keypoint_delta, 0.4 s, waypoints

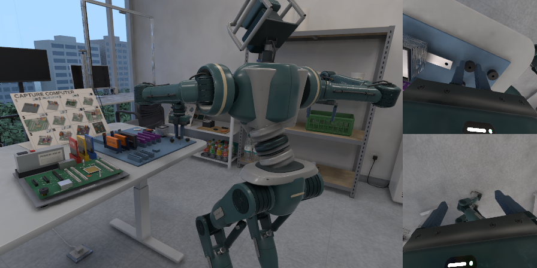R 641 245 1218, -1 100 1, 77 1 -63, 110. L -115 382 1254, 0 100 1, 91 0 -41, 23. Base. Camera 413, 1 28 96, 100 -3 0

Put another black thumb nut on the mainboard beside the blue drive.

L496465495479500510520500491
